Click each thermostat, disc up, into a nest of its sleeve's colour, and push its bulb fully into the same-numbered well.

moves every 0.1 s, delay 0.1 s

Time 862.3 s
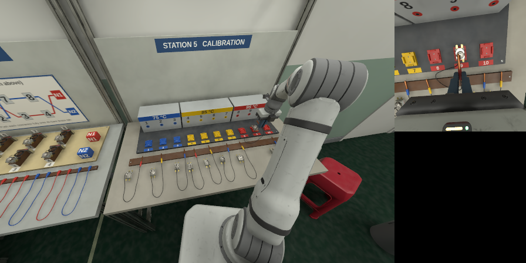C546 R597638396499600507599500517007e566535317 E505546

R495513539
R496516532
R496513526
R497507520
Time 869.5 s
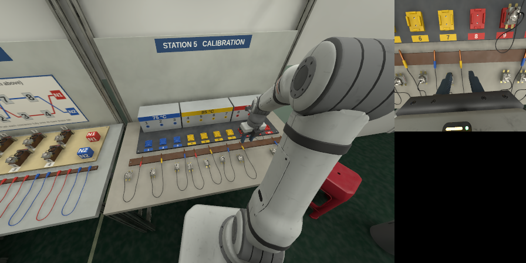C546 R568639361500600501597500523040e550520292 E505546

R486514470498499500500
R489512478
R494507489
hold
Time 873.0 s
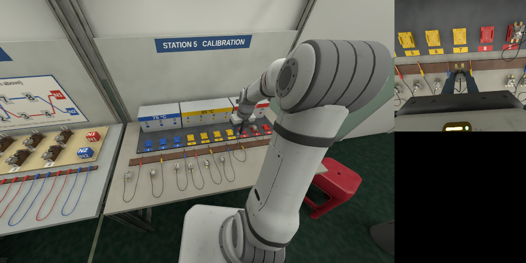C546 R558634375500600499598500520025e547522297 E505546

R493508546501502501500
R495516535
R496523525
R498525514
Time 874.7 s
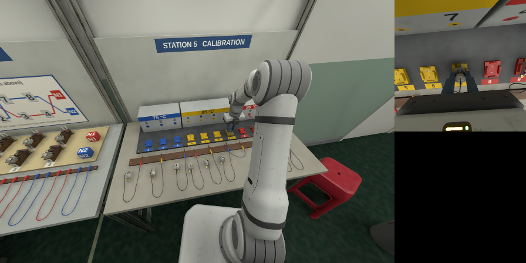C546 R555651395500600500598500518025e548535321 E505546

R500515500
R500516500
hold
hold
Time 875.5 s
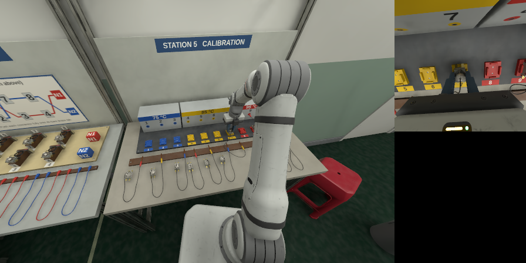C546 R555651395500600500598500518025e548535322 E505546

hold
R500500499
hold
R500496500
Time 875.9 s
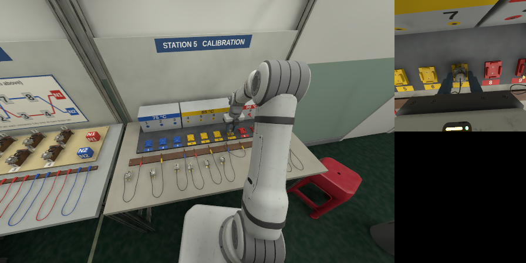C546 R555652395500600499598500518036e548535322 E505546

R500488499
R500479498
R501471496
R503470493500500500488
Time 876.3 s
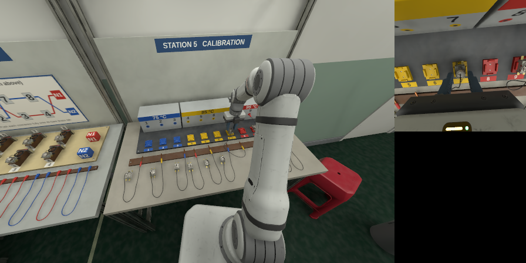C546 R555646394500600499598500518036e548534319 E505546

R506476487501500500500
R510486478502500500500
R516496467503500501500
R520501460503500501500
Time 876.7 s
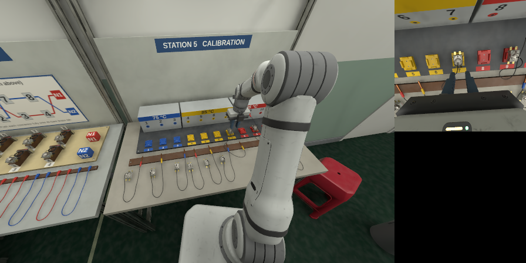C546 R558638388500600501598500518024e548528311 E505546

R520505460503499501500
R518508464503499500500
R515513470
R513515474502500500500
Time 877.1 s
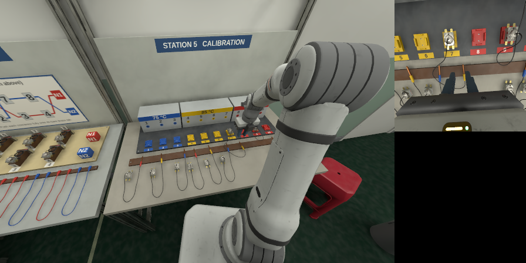C546 R566641371499600506598500519024e551522298 E505546

R510515480
R508513485501500500500
R504508492
hold
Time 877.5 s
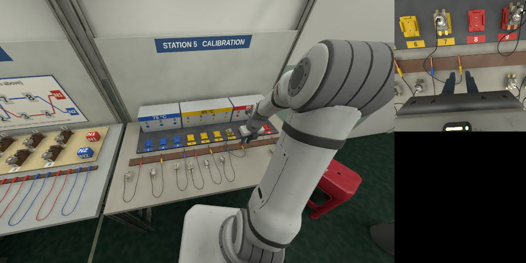C546 R569646365499600508598500519024e552522296 E505546

R500500500
hold
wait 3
R500508499500498500493
R500516499501497500500
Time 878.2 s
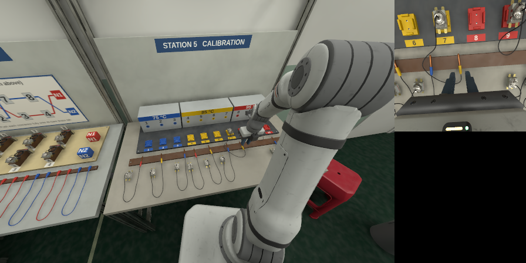C546 R569646365499600508598500519024e552522296 E505546

R500522499500497501500
R500520499
R501517499500499500500
R500513499
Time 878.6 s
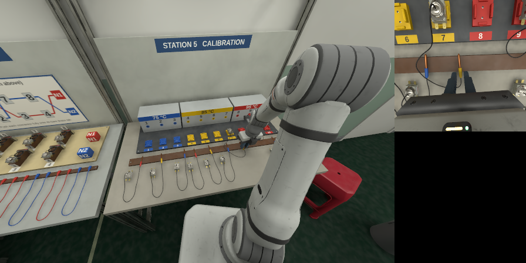C546 R569654364497600508597501523017e554524301 E505546

R500508500
hold
R500500500
R500499499500500500483
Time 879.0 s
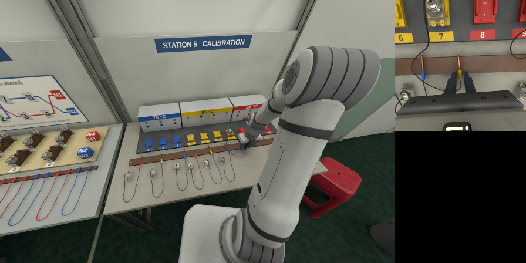C546 R569657364498600508597500523017e555525304 E505546

hold
R500500500
hold
hold
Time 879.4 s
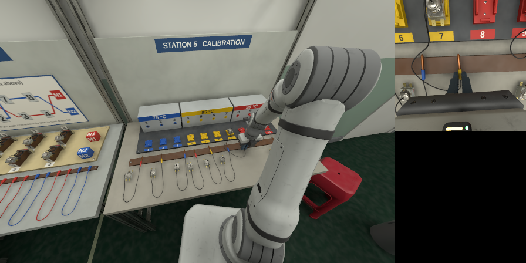C546 R569657364498600508597500523007e555525304 E505546

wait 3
R500487500
R499474501
R497463505
R494461512
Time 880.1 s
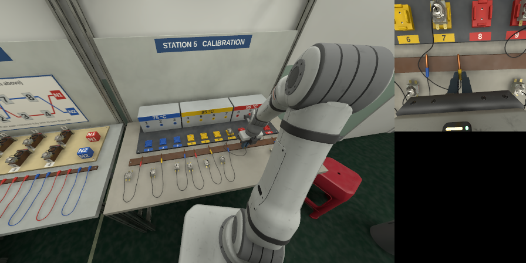C546 R569650365498600508597500523007e554523301 E505546

R489468525500501500500
R483479537500502500500
R478489547500503500500
R476494552500503500500
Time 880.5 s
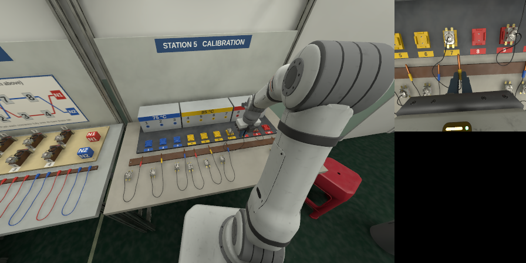C546 R564639376498600508598500521007e551522298 E505546

R478500550
R481506545
R486513538500501501500
R489516532
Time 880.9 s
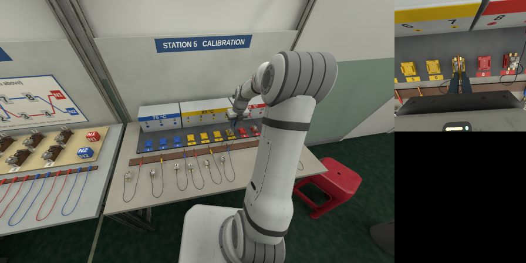C546 R556640395499600508598500519007e548529311 E505546

R493513526
R495507521501500500500
R497502512
hold
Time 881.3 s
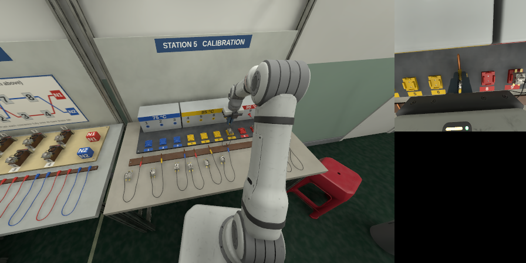C546 R553644405498600508598500518007e547535321 E505546

hold
hold
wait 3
R501500502
R500500505
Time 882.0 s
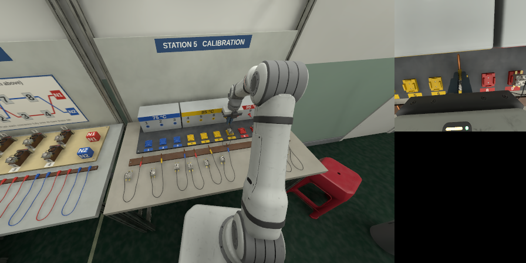C546 R553645405498600508598500518007e547536322 E505546

R499500508
R498500511
R498500511
R498500512
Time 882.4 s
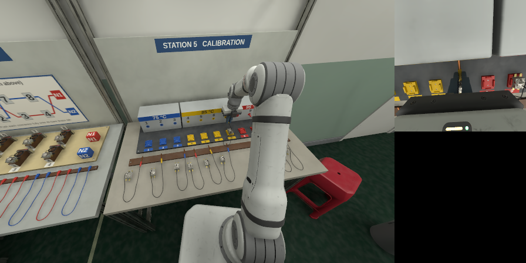C546 R553645408498600508598500518007e547537324 E505546

R498500511
R498499512
R498500514
R497500515
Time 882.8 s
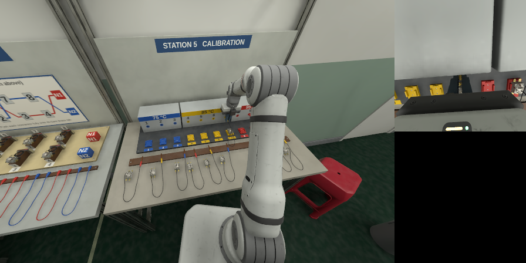C546 R552645413498600507598500518007e547540327 E505546

R497500518
R497500519
R498500514
hold
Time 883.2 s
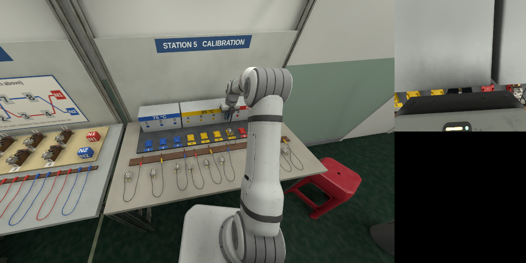C546 R551645417498600506598500518007e547543331 E505546

hold
R499500506
R499500503
hold
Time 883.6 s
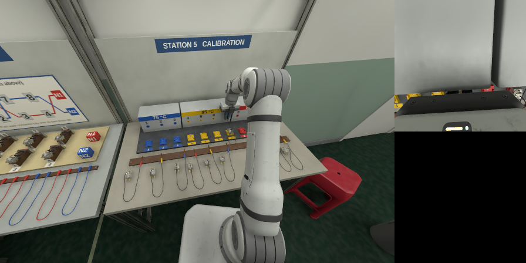C546 R551645417498600506598500518007e547543331 E505546

R500499503502500500516
R500499502
hold
hold
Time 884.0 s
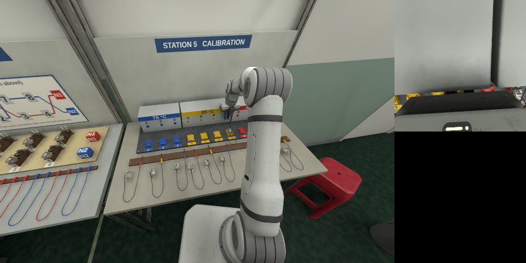C546 R551645417499600508598500518021e547542330 E505546

R500498497
R501491492
R501483485
R496481476
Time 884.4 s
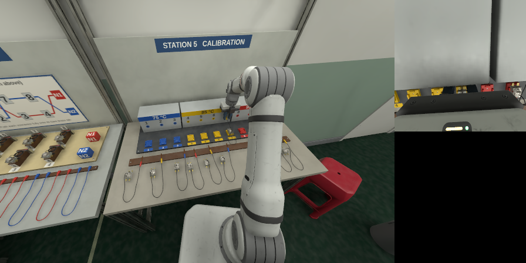C546 R551643415498600508598500518023e547541328 E505546

R490485468499499500518
R481492458498499500500
R475497450498499500500
R471499443498498499500
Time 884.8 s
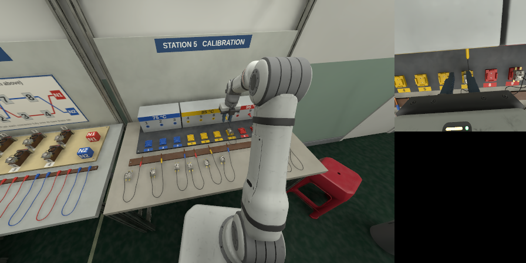C546 R545638398498600507598500519037e544530314 E505546

R469499440498498499500
R469500439497498500500
R469500439497499500500
R470501441497498500500
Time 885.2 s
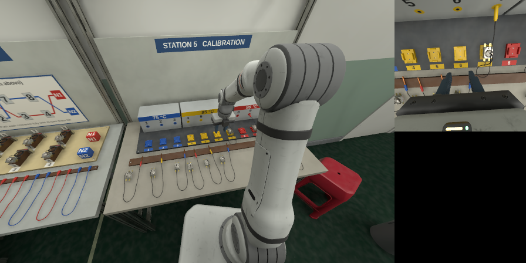C546 R534637377499600504598500521041e540524302 E505546

R470502443497498500500
R474505450
R477509456498499500500
R480513462498499500500
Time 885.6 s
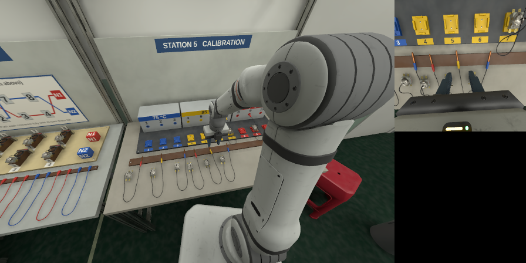C546 R523639356500600502597500523041e537518287 E505546

R481516465498499500500
R485514472
R490511479499499500500
R495506489
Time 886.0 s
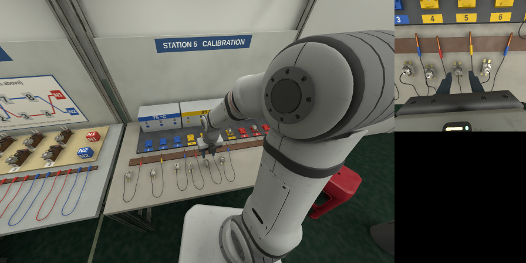C546 R516644343500600500597500524041e536517282 E505546

hold
hold
hold
hold
R500507500500499500500
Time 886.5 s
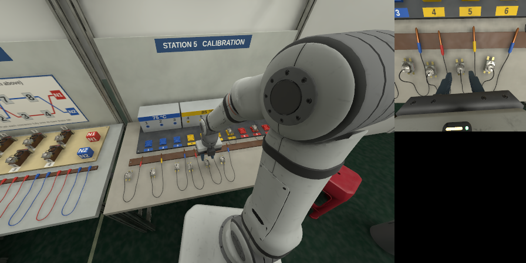C546 R515645341500600500597500525041e535517282 E505546

R500515500500498500500
R499520500
R499520501500498500500
R500518500
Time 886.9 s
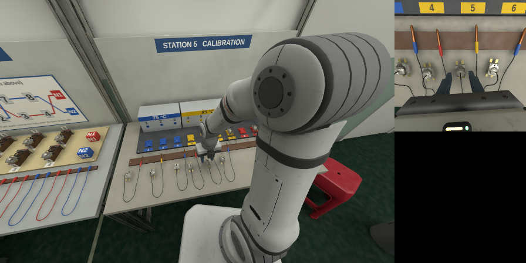C546 R515651341500600500596500527041e534518286 E505546

R500515500
R500508500
hold
hold
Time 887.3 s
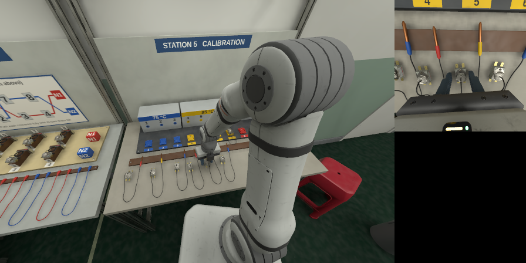C546 R515656341500600500596500528041e532520292 E505546

R500499500500500500474
hold
hold
hold
hold
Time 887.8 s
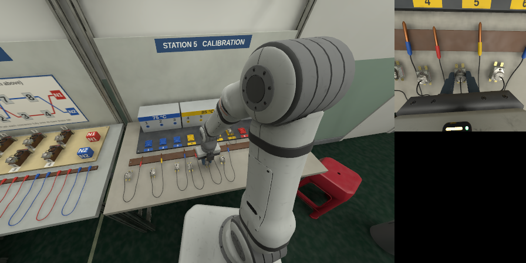C546 R515656341500600500596500528026e532520292 E505546

hold
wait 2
R500489501
R500476503
R500461506
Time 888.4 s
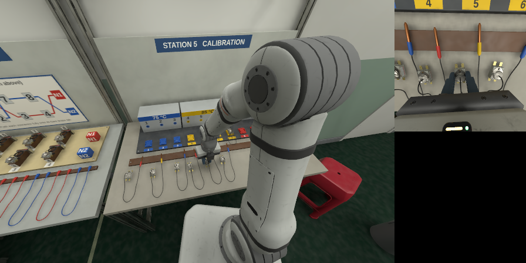C546 R515653341500600499596500528025e532520290 E505546

R499455510
R499459520500501500500
R498469531500502500500
R498482544499503500500
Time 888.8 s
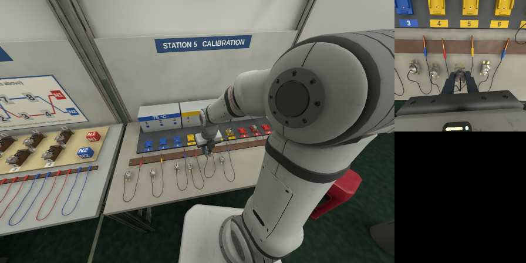C546 R515637347500600500596500527025e536517281 E505546

R498491552500503500500
R498498556500504500500
R498501556501504500500
R498504552500504500500
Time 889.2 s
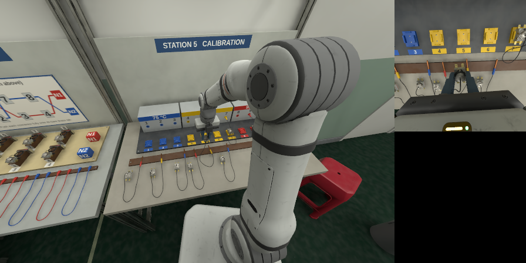C546 R514634368500600499597500522025e534520293 E505546

R499508546501504500500
R499516535
R499523525
R499525515
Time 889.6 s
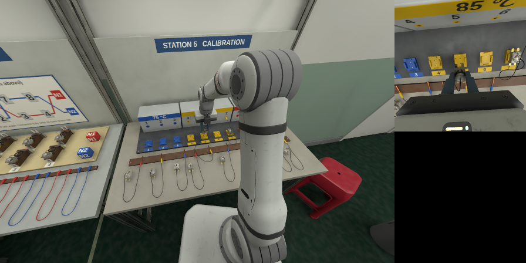C546 R513639385500600499598500518025e531527308 E505546

R499522508
R500513502
hold
hold
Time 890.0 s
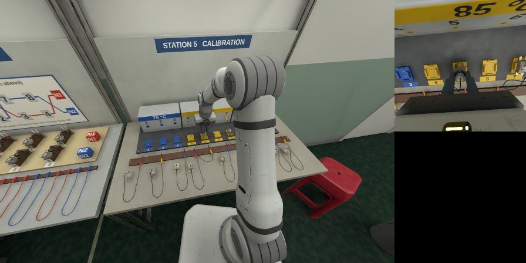C546 R513646388500600499598500518025e530531315 E505546

hold
hold
R500504500
R500508499
R500511499
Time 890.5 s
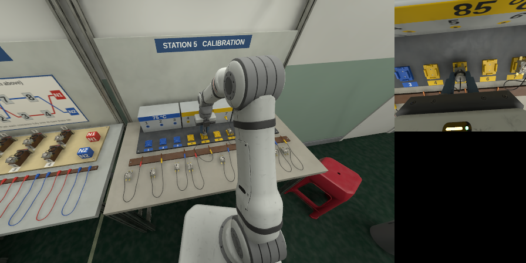C546 R513647388500600500598500518025e530531315 E505546

R500511500
R500511500
R500512500
R501511499
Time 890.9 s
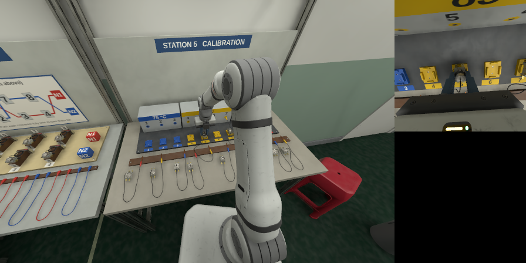C546 R513651388500600500598500518025e529533317 E505546

R500515499
R500516499
hold
hold
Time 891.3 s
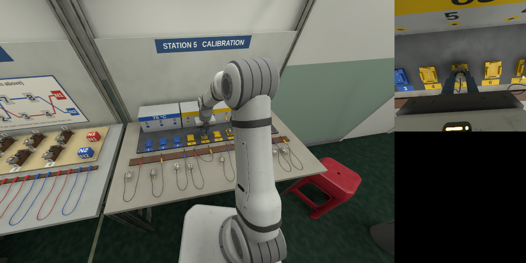C546 R513651388500600501598500518025e529533318 E505546

R500508500
R500503500
R500502500
R500501500499500500511
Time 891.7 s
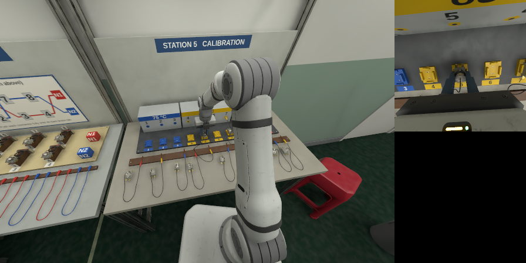C546 R513651388500600500598500518025e529533317 E505546

hold
R500500500
hold
R500496499
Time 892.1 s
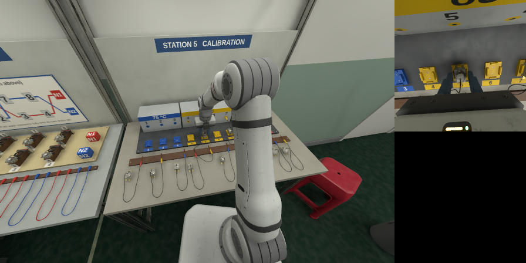C546 R513651388500600500598500518036e529533317 E505546

R500487499
R501476498
R502469494
R503469489500500500488
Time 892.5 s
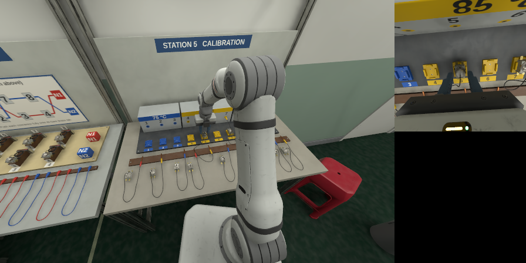C546 R513645387500600499598500518036e530531315 E505546

R506479478501499500500
R510491467503497501500
R514501458504496501500
R514506456504496501500
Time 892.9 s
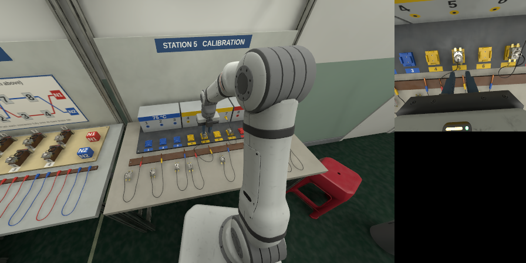C546 R516638377499600502598500521024e533525304 E505546

R512512460503497500500
R510516467502497500500
R508517475502498500500
R506515482502498501500
